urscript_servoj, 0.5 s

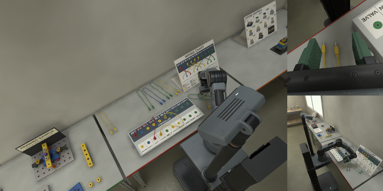R joints 31 53 87 -7 96 -2, 352 -205 113, -77 34 -54, 43 90 -5, 60. Torso joints 581. Base. Camera -132 478 1287, 55 -20 -81, -50 -85 -13
servoj([0.5497, 0.9334, 1.5256, -0.1200, 1.6814, -0.0286])
rq_move(93)
set_torso([0.581])
set_base([0.000, 0.000, 0.0000])

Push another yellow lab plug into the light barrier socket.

servoj([0.5674, 1.0440, 1.4696, -0.1483, 1.6536, -0.0987])
